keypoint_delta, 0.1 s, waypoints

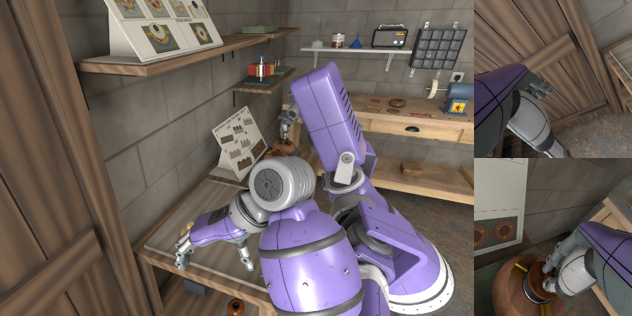R 263 625 1368, 0 100 -1, -14 1 99, 4, tips 15 37 124, 24 57 126, 6 55 125, -10 43 56. L -42 390 320, 0 100 0, 98 0 -22, 96, tips 15 12 123, 21 -106 124, 4 -106 125, -13 -107 122. Base. Camera 1592, -1 49 87, 100 2 0

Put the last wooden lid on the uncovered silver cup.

R499500499500500506501500497t502514496i497488496m500497499r500499500 L500500500499501501499501501 B501500500
